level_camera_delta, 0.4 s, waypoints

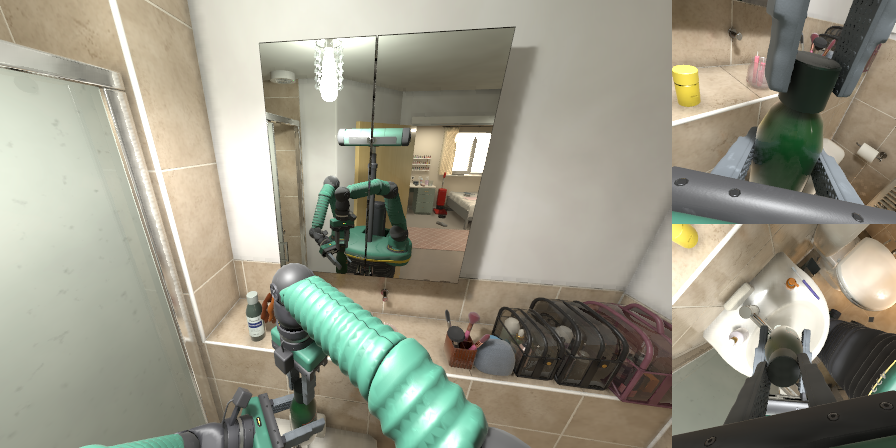R -73 490 323, 0 100 0, 77 0 -64, 34. L -56 584 334, 79 37 49, 53 0 -85, 57. Base. Camera 1852, 0 35 94, 100 0 0

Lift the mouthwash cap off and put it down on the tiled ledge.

R500500500499402500466 L500499499500500500490 B500500500
